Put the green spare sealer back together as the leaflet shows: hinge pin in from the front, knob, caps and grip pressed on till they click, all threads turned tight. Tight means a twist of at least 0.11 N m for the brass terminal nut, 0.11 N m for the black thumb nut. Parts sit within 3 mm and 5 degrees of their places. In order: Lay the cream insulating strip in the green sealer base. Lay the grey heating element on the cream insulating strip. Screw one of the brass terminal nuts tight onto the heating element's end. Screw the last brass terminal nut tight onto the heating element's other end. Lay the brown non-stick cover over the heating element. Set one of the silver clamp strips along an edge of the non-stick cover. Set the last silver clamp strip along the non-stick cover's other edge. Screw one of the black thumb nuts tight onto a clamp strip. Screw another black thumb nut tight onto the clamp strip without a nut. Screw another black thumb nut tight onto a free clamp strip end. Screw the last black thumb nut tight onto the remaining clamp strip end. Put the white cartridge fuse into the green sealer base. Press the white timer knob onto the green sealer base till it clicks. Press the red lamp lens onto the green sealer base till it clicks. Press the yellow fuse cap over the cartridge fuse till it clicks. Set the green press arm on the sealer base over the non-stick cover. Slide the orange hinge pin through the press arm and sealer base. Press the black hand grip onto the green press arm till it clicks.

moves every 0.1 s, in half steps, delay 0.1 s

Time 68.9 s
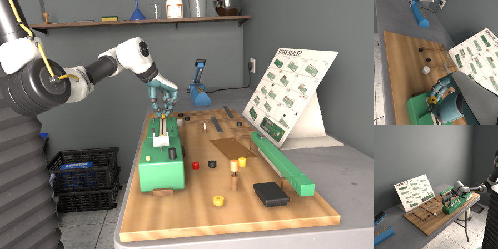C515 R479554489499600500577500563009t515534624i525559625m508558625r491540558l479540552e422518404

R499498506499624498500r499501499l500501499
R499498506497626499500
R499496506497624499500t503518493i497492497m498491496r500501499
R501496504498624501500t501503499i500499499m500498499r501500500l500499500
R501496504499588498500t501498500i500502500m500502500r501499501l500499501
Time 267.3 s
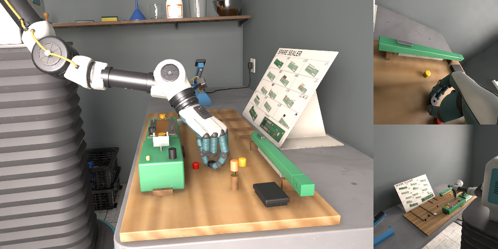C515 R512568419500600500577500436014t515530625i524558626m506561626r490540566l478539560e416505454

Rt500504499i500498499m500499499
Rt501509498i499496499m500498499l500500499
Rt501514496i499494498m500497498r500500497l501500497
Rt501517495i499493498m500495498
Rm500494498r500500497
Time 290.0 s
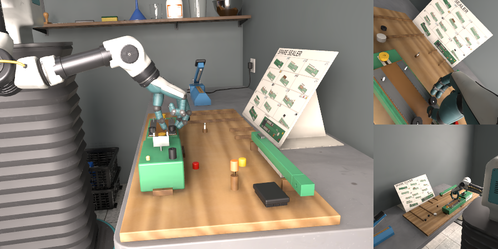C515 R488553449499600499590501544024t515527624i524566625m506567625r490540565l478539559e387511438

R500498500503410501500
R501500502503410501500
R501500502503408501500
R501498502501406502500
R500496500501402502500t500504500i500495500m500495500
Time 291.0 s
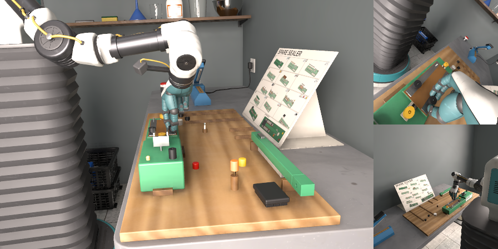C515 R489553449500600500472500596015t516531624i524562626m506560625r490540566l478539560e423497446

Rt500505499i499496499m500498499
R498496501498508501500t501516495i499490497m500493496r500501498l501501498
R498498501498538501500t502525491i498487496m499489494r500500497
R496498501500572500500l501501497
R496496501501592497500t502521492i498489496r500500497l501500497
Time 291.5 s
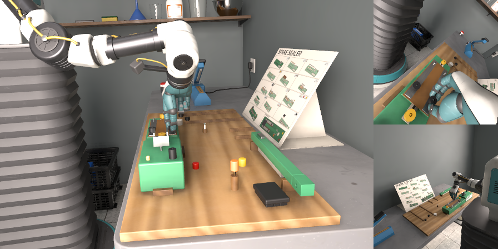C515 R488553449499600499488501599010t515534624i524560625m506558625r490540564l479540558e420498444

R497496502502598499500t503523491i497487496m500489495r500500497
R498496504500596500500t504526489i497486495m500487494r500500497l500500498
R498496504500594500500t505529487i497484494m500486493r500500497l500500498
R498496504499590498500l500500498
R498496504499590498500r500501497l500501498
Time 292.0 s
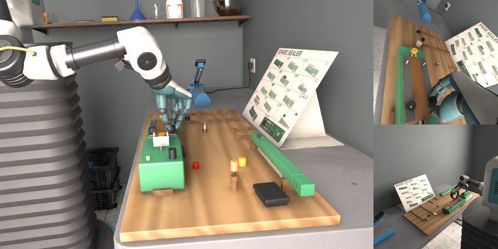C515 R488553449499600500565501576009t514534624i524559625m507558625r490540560l479540555e397505432

R498496504499592498500t506529487l500501498
R498496504499594498500
R498496504499598498500
R499496506499604498500t507529487m498485493r499501499l500501499
R499496506498612501500
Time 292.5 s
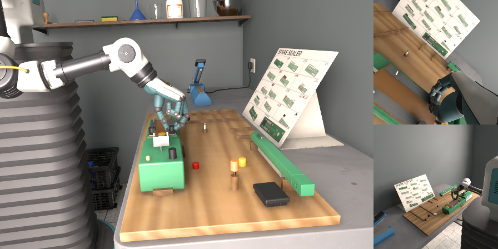C515 R488553449500600501600500505009t514534624i525558625m508558625r490541557l479541552e385514442

R501496504498616501500
R501496504498620501500r500501499l500500499
R501496504497622499500
R501496504498622501500
R502496503498620501500t505523491i497489496m498489495
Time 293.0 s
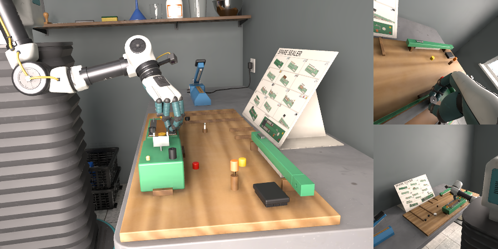C515 R488553449500600501557501418009t515534624i525559625m507558625r490542556l478542551e392519469

R502496503498620501500t502508498i499496499m499496499
R502494503497602502500t500499500i500501500m500501500
R501494502498528501500t500497500i500503500m501504500
R501492502499444503500t501496500i500505500m501505500
R497492502500394500500t501495500i500507500m501507500r500499504l501498502
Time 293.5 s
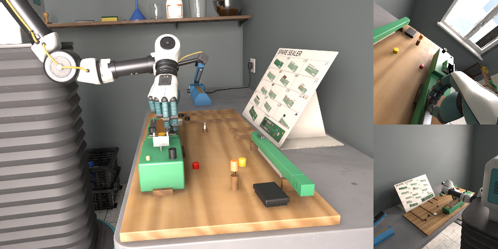C515 R488553450500600500496500400014t514531624i525560625m507561625r490542556l478541551e410512478

R497492502500380500500t501496500i499505500m500507500l501498505
R497496502500380500500t500498500m499503500r500499507
R498496501500380500500r500499505
R498498501501380497500r500499505l500500502
R498498501502382499500m500499500l500500502
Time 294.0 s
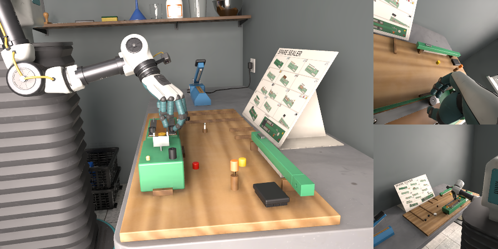C515 R488553449499600500584501445024t515527624i524566625m506567625r490541563l479539556e390519466

R498496501502386499500r500500502
R499496503502392499500l500500502
R499496503502398499500r500500501
R498498501503404501500
R500498500503410501500l501500501
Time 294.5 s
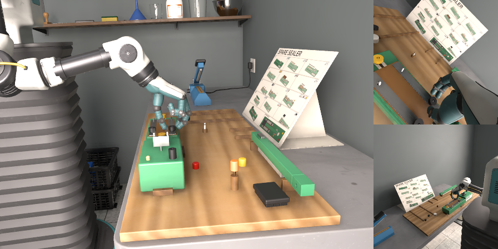C515 R488553449500600499596501529024t515527624i524566625m506566625r490540566l478539558e386512439

R501496502503410501500
R501498502503410501500
R500500500501408502500
R500500500501406502500
R499498503502404499500t500505500i500495500m500495500
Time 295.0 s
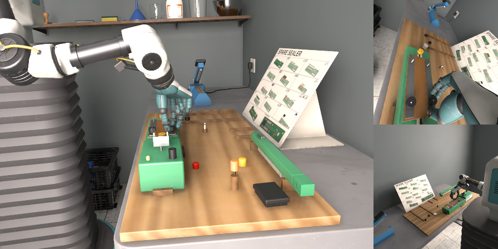C515 R488553449500600499539501592024t515527624i524566625m506566625r490540566l479539559e400504433

R499496503500404500500
R499496503501410502500m500495500
R498494504501440502500t500504500i499500500m500494500
R497494502499474503500t500504500i500501500
R494496502498494501500t500499500m500494500
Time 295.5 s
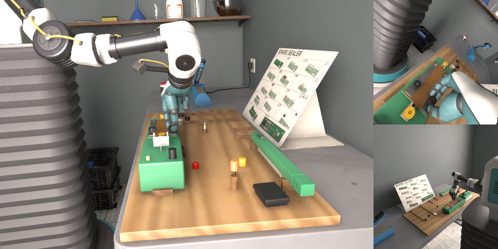C515 R489553449500600501473500596015t515531625i523563625m506560626r490540566l479539559e422497445

Rt501511496i500494498m500495497r500500499l500500499
R496496501t502521492i499489496m499491494r500500497l500500497
R497496499498522501500t504529488i498486495m499488492
R496496501498558501500t504530488i498487496m499487493r500500497
R496496501500586500500t505530487i497486495m499487494r500500497l501501498
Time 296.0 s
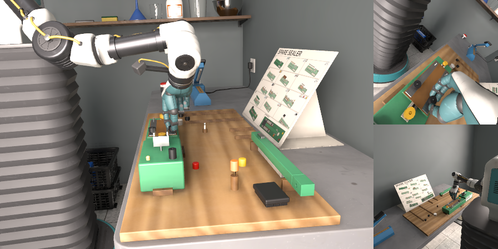C515 R489554449500600500481500598009t514534623i524560624m506557624r490540564l479539557e422497445

R494494502500596500500i497485494l501501498
R495494503500598500500i497484494r500500497l501501498
R496496505502594499500r500500497l500500498
R496496505502592499500
R496496505502590499500t508529487i496484494r500501497l500500498
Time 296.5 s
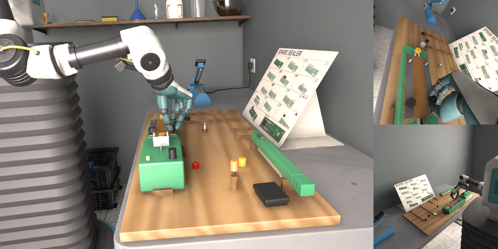C515 R488553449499600499558501581007t512535623i525560625m505555624r490540560l479540554e399505433

R497496507500590500500
R497496507499592498500
R498496508499596498500r500501499l500501499
R500496507499604498500
R500496507499610498500
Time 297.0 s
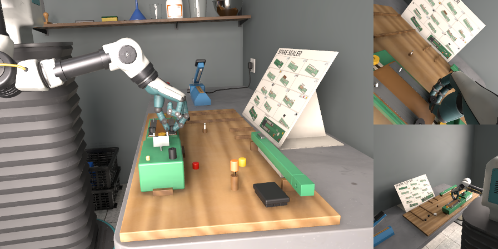C515 R488553449499600500599501514007t513535624i524560625m504555624r490541557l479541552e386513440

R502496506499614498500i496483493m501490495r499501499l500501499
R502496506500618500500
R503496505500622500500
R503496505497622499500
R505494507497622499500
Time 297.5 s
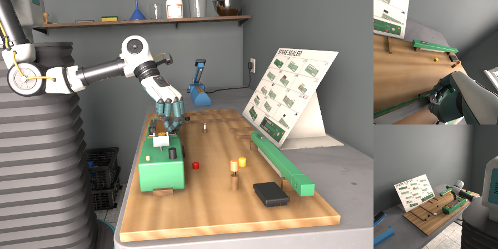C515 R487554449499600501573501431008t515535624i523561625m506555624r490542556l478542551e390519467

R506494505497620499500t502516495i499490497m500496498
R507494503497618499500t499500500i500499500m499500500
Rt500498500i500502500m500502500
R504492502500482500500t501497500i499505500m500504500
R501492502502414499500t502495500i500507500m501508500r500499502l500499501
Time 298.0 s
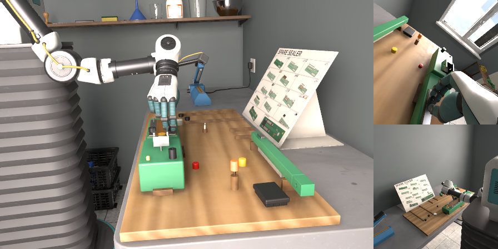C515 R488553450499600500490500401013t514532624i523562625m505557625r490542556l478542551e411512478

R500490500501386497500t501495500i501507500m501509500r501497503l501497503
R498492501499380498500i501502500m501509500r500499506l500499504
R498496501500380500500t500499500i501498500m501505500r500499504l501498504
R498498501500380500500m500501500r500500503l500499506
R498496501502382499500m500498500r500500502
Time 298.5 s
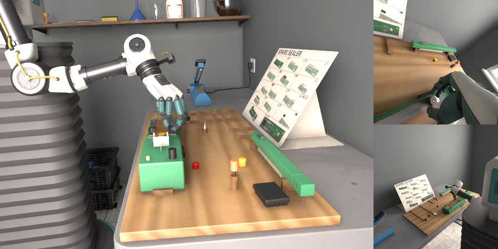C515 R488553450499600500578501437026t515527624i523567625m507568625r490540561l478540555e392519468

R498496501502384499500r500500502
R498496501502388499500r500500502
R498498501503394498500r500500502l501500501
R498498501504402499500r500500502
R498498501503406501500r500500502
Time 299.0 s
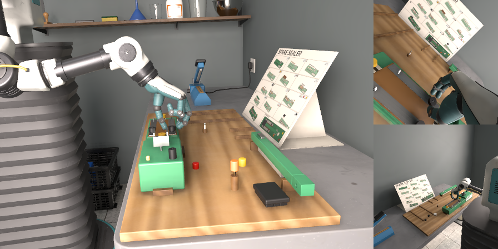C515 R488553449500600499596501529024t515527624i524566625m506566625r490540565l479539560e386514442

R500496500503410501500
R500496500503410501500
R500498500503410501500
R499500503501408502500
R499500503501406502500
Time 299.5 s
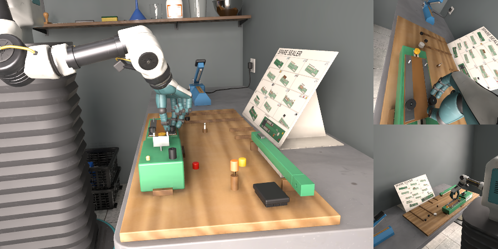C515 R488553449500600500547500588024t515527624i524566625m506566625r490540566l479539560e398505432

R499498503501402502500t500505500i500495500m500496500
R500496500500402500500
R499494503500422500500i500495500m500496500
R497494502499458503500t500504500i500499500m500496500
Rt500499500m500496501
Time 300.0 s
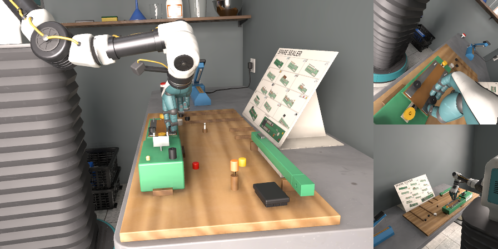C515 R489553449501600500474500597016t515531624i524562626m506562625r490540566l479539560e421498445

Rm500496501
R497496502500500500500t500506498i499496499m500498499
R497496502t501517495i499491497m499494496r500500498l500500498
Rr500500497l501500497
R497496502500502500500t501519494i499491497m500493496
